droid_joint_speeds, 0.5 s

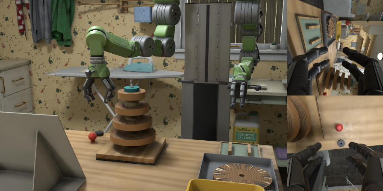R joints 23 12 72 24 127 139 -161, 549 -393 1039, 0 0 -100, -9 -100 0, 60, tips 19 -38 146, 18 38 146, -18 38 146, -18 -38 147. L joints -8 -65 39 115 165 19 6, 433 162 1029, 96 -8 -28, 28 -2 96, 32, tips 18 24 146, 18 -24 146, -18 -24 147, -18 25 147. Torso joints 790. Base. Camera 1856 138 1391, -94 -25 -24, -25 97 -2

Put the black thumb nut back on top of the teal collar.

[0.14, -0.31, -0.30, 0.32, 0.32, -0.49, 0.18, 0.52, 0.000, 0.000, 0.000, 0.000, 0.000, 0.000, 0.000, 0.000, 0.000, 0.000, 0.000, 0.000, 0.00, 0.00, 0.00, 0.00, 0.01, 0.00, -0.01, 0.75, 0.000, 0.000, 0.000, 0.000, 0.000, 0.000, 0.000, 0.000, 0.000, 0.000, 0.000, 0.000, 0.000, 0.000, 0.000, 0.000]
